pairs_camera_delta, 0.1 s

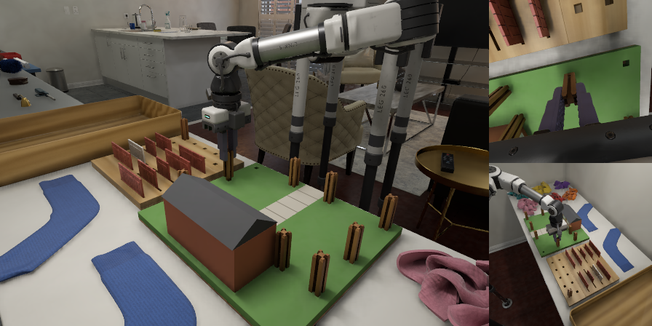R -41 -22 763, 0 90 44, 73 -30 61, 17. Base. Camera 406, 0 -90 -43

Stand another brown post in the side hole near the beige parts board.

position x=+0 y=+4 z=+3 grip=-17
